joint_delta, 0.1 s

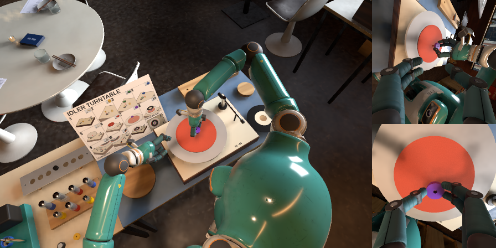R joints 97 67 -76 125 -83 84 -30, 373 -159 160, -1 -1 -100, 32 -95 0, 28, tips 0 -22 145, 12 22 146, -12 24 146. L joints 83 64 -52 112 -58 60 -39, 403 17 281, -13 -75 -64, -11 -63 77, 44, tips 0 31 145, 12 -30 147, -12 -30 146. Torso joints 465. Base. Camera 115 251 1063, 30 -40 -87, -84 -54 -4

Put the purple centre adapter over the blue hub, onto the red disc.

R491497496500488494502485t500524490i500481493m500479493 L500500500500500500500499t500500500i500500499m500500500 B500500500
